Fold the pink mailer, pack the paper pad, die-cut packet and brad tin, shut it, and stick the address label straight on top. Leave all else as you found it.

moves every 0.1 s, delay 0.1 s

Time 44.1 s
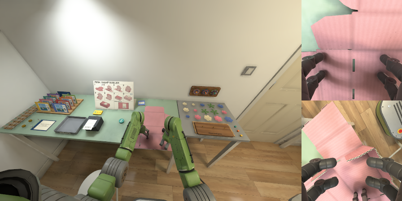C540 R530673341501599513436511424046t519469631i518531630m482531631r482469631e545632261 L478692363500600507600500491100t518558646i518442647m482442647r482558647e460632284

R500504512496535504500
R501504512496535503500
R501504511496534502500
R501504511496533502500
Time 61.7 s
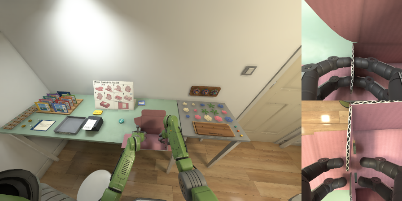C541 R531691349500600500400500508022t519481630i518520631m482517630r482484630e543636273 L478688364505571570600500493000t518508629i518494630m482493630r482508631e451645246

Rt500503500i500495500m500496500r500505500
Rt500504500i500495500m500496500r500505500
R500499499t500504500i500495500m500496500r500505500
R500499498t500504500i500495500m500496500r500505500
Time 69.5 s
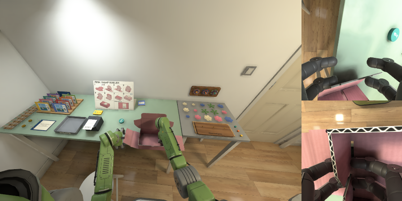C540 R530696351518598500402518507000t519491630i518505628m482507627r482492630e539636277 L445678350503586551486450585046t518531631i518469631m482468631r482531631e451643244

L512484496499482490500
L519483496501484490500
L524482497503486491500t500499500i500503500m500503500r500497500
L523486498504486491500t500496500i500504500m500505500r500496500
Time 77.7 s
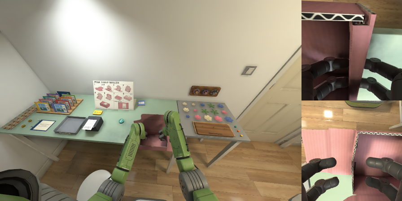C541 R532677348502600504400502495046t519468632i518531630m482531630r482470631e543633272 L478692360498595532400496506006t518511627i518489626m482489628r482511628e457643266

R520499492508470494500 L499508496485499504500
R520501492508469492500 L500509497486500504500
R519501492508470491500 L500509499488501504500m500511495
R519501491508472490500 L500508502491503503500i500503499
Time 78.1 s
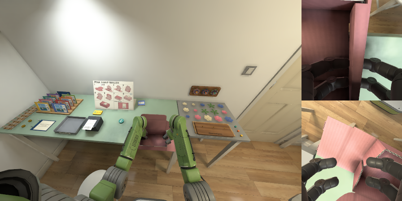C541 R540675345505598518412513454045t519469631i518531630m482531630r482469631e546636261 L478693359493599513401492506006t518512627i518489626m482490628r482511628e460639277

R518501489508474488500 L500508506495504503500
R518501489507476487500 L501508509498505504500
R518501488506476486500 L501506508500505507500
R518501488506475485500 L500506506500505509500r500488495
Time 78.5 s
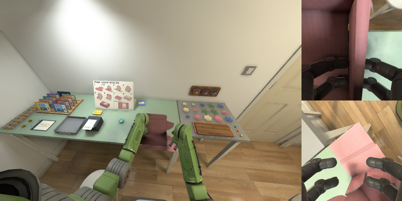C540 R549675342511594532440532427045t519469631i518531630m482531630r482469631e548639249 L478694362489599506401488512006t518511627i518489626m482490628r482511628e463636285

R518503488505475484500 L500510503500503507500
R518507488504476485500 L499515500
R517516485503482489500 L499518499r500487494
R516525482502489493500 L499520498
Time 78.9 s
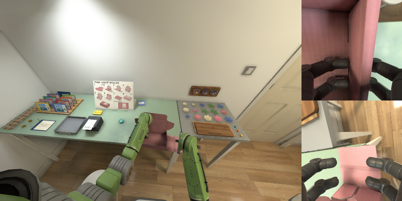C540 R557676337517588544479547414045t519469631i518531630m482531630r482469631e549640235 L478695364481598508403480516007t518512627i518490625m482490626r482512629e465635287

R512525484501495496500 Li500502500
R508521488 L498516497
R504513495
R502505500
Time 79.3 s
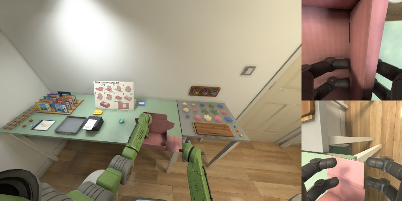C540 R562686331518586548492550414045t519469631i518531630m482531630r482469631e549641225 L479696365482598509403481516006t518513627i518490624m482491626r482512629e465635288

hold
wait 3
R499501503
R499502504
R500502504
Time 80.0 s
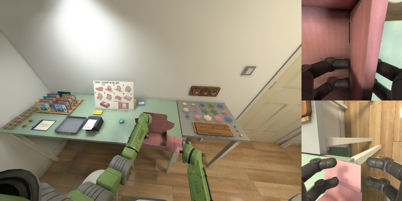C540 R563687330519586548492550414045t519469631i518531630m482531630r482469631e549641225 L479696365482598509403481516006t518513627i518490624m482491626r482512629e465635288

hold
hold
R500502502
R499510501
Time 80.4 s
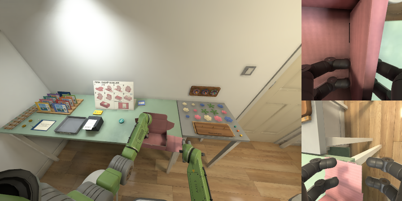C540 R563687331519586548492550414045t519469631i518531630m482531630r482469631e549641225 L479696365482598509403481516006t518513627i518490624m482491626r482512629e465635288

R499519502
R500523507500499500500
R501521514
R502509521
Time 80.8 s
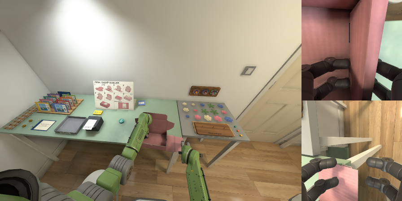C540 R563694333518586548492550414045t519469631i518531630m482531630r482469631e549642226 L479696365482598509403481516006t518513627i518490624m482491626r482512629e465635288

R503496523500500502500
R501481517501500504500
R498472508501501507500m500500501
R495468503501504509500
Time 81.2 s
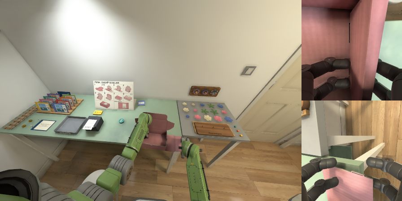C540 R563691339515586549490550414045t519469631i518531630m482531630r482469631e549643233 L479696365482598508403481516006t518513627i518490624m482491626r482512629e465635288

R493469502502507510500
R493475501502512511500
R493482499501516511500m500498499
R491485499501518511500 L498516497
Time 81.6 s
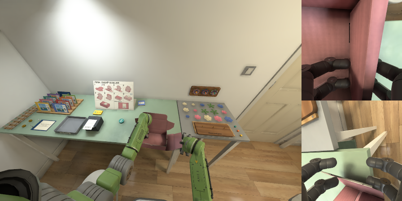C540 R561679339508586550471550419045t519469631i518531630m482532631r482469631e549642234 L479696365482598508403481516006t518513627i518490624m482491626r482512629e465635288

R488485500502518511500m500498499
R482484501503516510500
R478482502504515509500t500504500i500497501m500497500r500503500
R477485504505515509500t500502500i500499500m500498500r500502500
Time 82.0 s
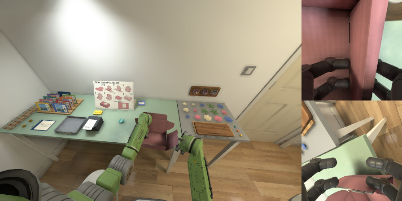C540 R554671339508585552444547432045t519469631i518531630m482531631r482469631e549641234 L479696365482598509403481516006t518513627i518490624m482491626r482512629e465635288

R480490506506516509500t500505498i500494498m500494498r500506498
R488497507507516510500t500507497i500490496m500489496r500510496
R497502507507517511500t500510496i500486494m500484494r500514494
R503504508506517512500t500508498i500488496m500487496r500512496
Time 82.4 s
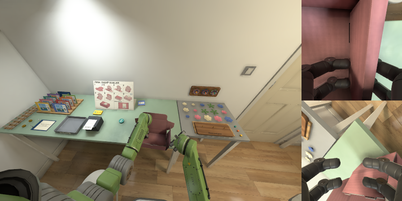C540 R548667340509581558424543452030t519477629i518523628m482523628r482478628e550642233 L479696365482598508403481516006t518513627i518490624m482491626r482512629e465635288

R505504508506517512500t500507499i500491498m500491498r500509498
R503505508506517512500t500495503i500507505m500508505r500492505
R501505508505517512500m500512507
R500504509506517512500t500494503m500514506r500491504
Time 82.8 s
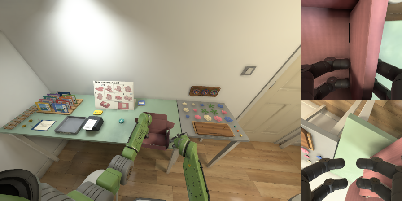C540 R549669343510577563408531477021t519480629i518518628m482518628r482482628e550643231 L479696365482598509403481516006t518513627i518490624m482491626r482512629e465635288

R499504509506517512500m500509503
R498504509507516512500
R497504509507516511500
R497503508506513510500m500500499
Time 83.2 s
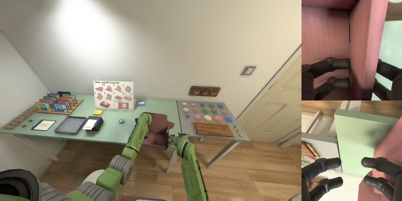C540 R549670346513573567401515503030t519476631i518523630m482529633r482477630e550644231 L479696365482598509403481516006t518513627i518490624m482491626r482512629e465635288

R497502506504510508500m500499499
R498502504502506504500m500496498
Rm500496499
Rm500496499
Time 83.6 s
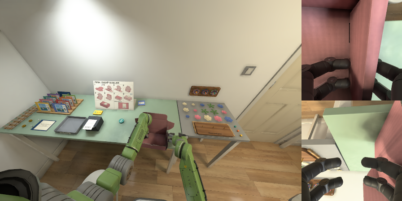C540 R548670348515571569401505516030t519476631i518523630m482526631r482477630e550645231 L479696365482598509403481516006t518513627i518490624m482491626r482512629e465635288

Ri500501501
R499500502500500500500
R494497503500500502500
R487493504500500503500
R478493506500500503500
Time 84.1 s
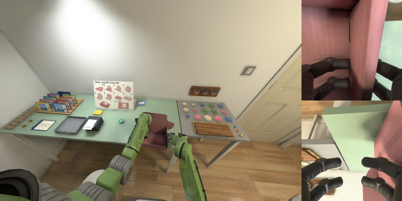C540 R547670348514570570401504516031t519477631i518524631m482524631r482477630e550645232 L479696365482598509403481516006t518513627i518490624m482491626r482512629e465635288

R472497508500500503500
R470504509
R471511509
R475519510
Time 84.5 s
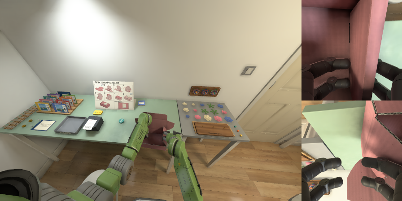C540 R537668350511571570401500516030t519477631i518523631m482524631r482477630e550645236 L479696365482598509403481516006t518513627i518490624m482491626r482512629e465635288

R480524512i500502500
R488528513
R494530514
R499530513497500501500i500504502
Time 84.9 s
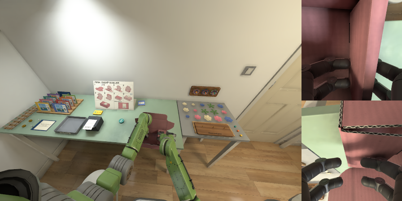C540 R528676354511571570401500516028t519477631i518521629m482524631r482477630e549647241 L479696365482598509403481516006t518513627i518490624m482491626r482512629e465635288

R501528512495500501500
R502524509496500500500
R501519505496500500500i500501501m500497500
R501510503m500495500
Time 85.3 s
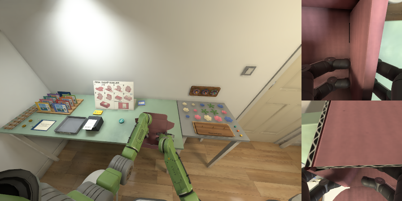C540 R528688359511574566401500516033t519476631i518526631m482524631r482476630e547647245 L479696365482598508403481516006t518513627i518490624m482491626r482512629e465635288

R502504502i500499500m500495500
Rm500495500
R503501501m500495500
R504501501i500499499m500495500
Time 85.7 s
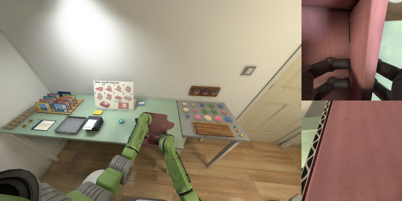C540 R528690359511575565401500516034t519476631i518527631m482518631r482476630e547647246 L479696365482598509403481516006t518513627i518490624m482491626r482512629e465635288

R503501502i500499499m500495500
R503501502t500504498i500493497m500494497r500505498
R504501502t500511495i500483493m500484491r500516493
Rt500516492i500475487m500476483r500524487
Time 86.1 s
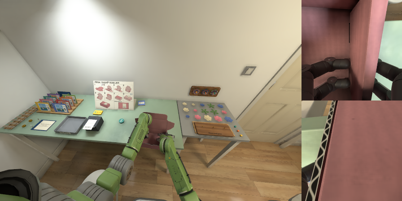C540 R530690359510575565401500516032t519478630i518525630m482516631r482477630e547647246 L479696365482598509403481516006t518513627i518490624m482491626r482512629e465635288

R503501501t500513493i500477487m500477483r500521488
Ri500479488
Ri500487493m500480487
Ri500495499m500483489r500516490
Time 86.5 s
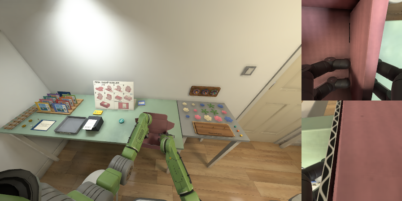C540 R530690359510575565401500516006t519487627i518509623m482509627r482487627e547647245 L479696365482598509403481516006t518513627i518490624m482491626r482512629e465635288

hold
Ri500495499r500516489
hold
Rt500505496i500497500m500485491r500513491
R500504501t500503497i500501502m500488493r500510493
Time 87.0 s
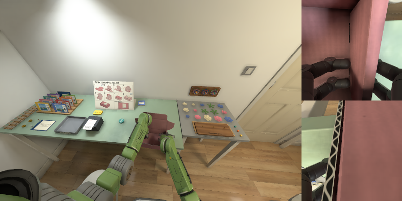C540 R530690358510575565401500516005t519488627i518509624m482509627r482487627e547647245 L479696365483598509403481516006t518513627i518490624m482491626r482512629e465635288

R500507501t499502498i500504503m500490495r500508495
R500510501502500500500t499500499i500505503m500492497r500506496
R500513501504500500500t500499500i500501499m500494498r500505497
R500515500504501500500t500499501m500495498r500504498
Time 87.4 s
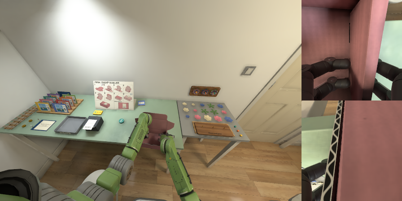C540 R530691359510574567401500515009t518487626i518512627m482509627r482487626e548648245 L479696365482598509403481516006t518513627i518490624m482491626r482512629e465635288

R500514500504501499500t500499501i500500499
R500515499504500499500i500501500m500496498r500503498
R500517499504500499500t500499500i500502501m500495497r500502500
hold
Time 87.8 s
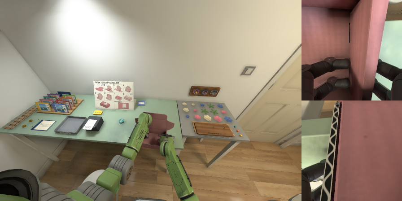C540 R530692359511570570401500515011t518485627i518512626m482508627r482486626e548648243 L479697366482598509403481516006t518513627i518490624m482491626r482512629e465635288

Rt500506500i500495500m500490497r500509499
hold
hold
hold
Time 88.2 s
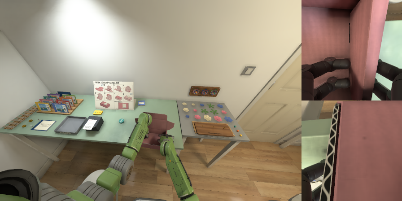C540 R530692359510571570401499515008t518486628i518510626m482507628r482486628e548648244 L479697366482598509403481516006t518513627i518490624m482491626r482512629e465635289

Rt500505498
Rt500504499m500493497r500507498
R501510500502501499500t500501499m500497499r500503499 L497512498
R501504500499501500500t500499500i500501500m500501500r500499500 L497508498
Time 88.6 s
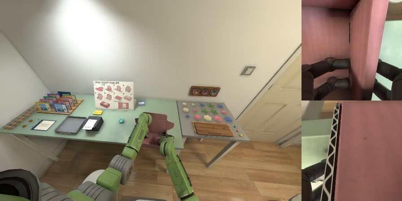C540 R530692359510571569401500515006t518486629i518509626m482507628r482486628e548648244 L479696366482598509403481516006t518513627i518490624m482491626r482512629e465635289

R502499501497501500500t500498500i500502500 L497505498499499502500
R501492501497501500500t500498500i500502500m500502500r500498500 L497502498
R499486497498500500500t500497500i500503500m500502500r500497500 L497502498
R498481490498500500500t500495500i500507501m500507500r500494501 L497502498i500503499
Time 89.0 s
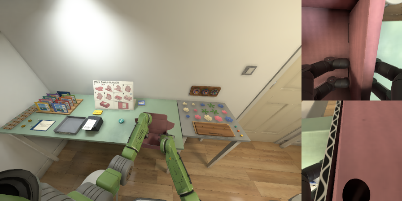C541 R530690358510576565401500516010t518484629i518511626m482510629r482484628e547647243 L478696364482598507403481516007t518512628i518489626m482490627r482512629e465634286

R499471482497500501500t500492501i500511503m500516501r500491502
R501461478495500501500t500494502i500511503m500514501 L499502498
R513460476493499501500m500509501 L503502500m500512495
R526464476492499501500i500505502m500503501 L508502502499501501500i500503498
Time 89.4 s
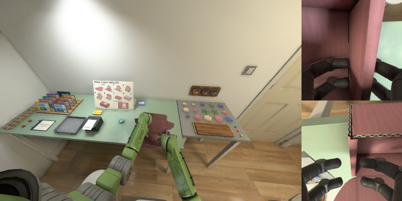C541 R531677350509579560401500515029t518476630i518522629m482524630r482476630e548646241 L478696364481598508403480515007t518512628i518490626m482490627r482512629e465635286

R541471477492498501500t500499500r500500501e503489491 L515502506499502501500e505498506
R550476478492497500500r500500501 L522502509500502501500
R554479478493497500500 L528502513500503501500m500511495
R555479478493498501500 L532502514500504501500
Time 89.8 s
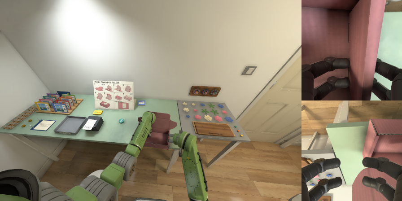C541 R549665340506586551401500512034t518475630i518525630m482525631r482475631e549642238 L485696367481598508404479518007t518512628i518490626m482490627r482512629e468633290

R554479479492498501500 L533502515500503500500
R551479480493497500500 L532502514500503500500
R540484483495498500500 L528502513500503500500
R528489488496499500500 L524502511500503500500
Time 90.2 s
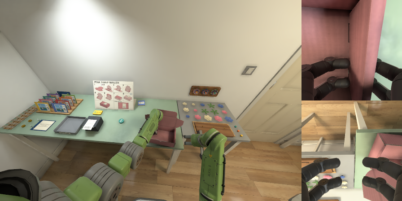C541 R570656331503590544400499508034t518475630i518525631m482525631r482475631e549638239 L499696374481598509405479523007t518512628i518490626m482490627r482512629e476625299

R515494494 L518502507500502500500
L512501504500502500500t500497499i500502499m500509497r500490495
L506501501t500499500i500501500m500503499r500496499
Lt500501500i500499500m500499500r500500501
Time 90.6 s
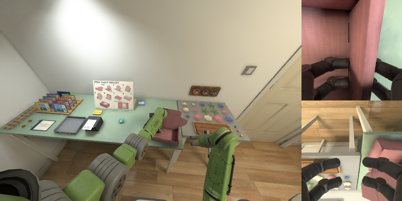C541 R576654329502591541400499507034t518475630i518525631m482525631r482475631e550636241 L506696377481598509405480525007t518512628i518490626m482490628r482512630e482617305

Lr500501500
L499502499t500502499i500498500m500498500r500501499
Lt500503499i500497500m500497500r500502499
Lt500506501i500492502m500493501r500507500
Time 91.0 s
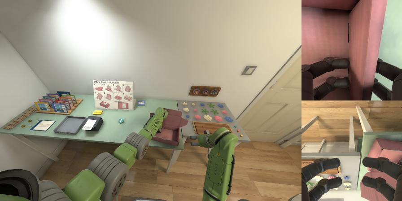C541 R576654329503591541400500507034t518475630i518525631m482525631r482475631e550636241 L506696377481598509405480526009t518514628i518489625m482489627r482514630e482616305

Lt500510502i500484504m500486502r500511500
Lt500508503i500482506m500484503r500509501
Li500482506m500486503
Li500485505m500489503
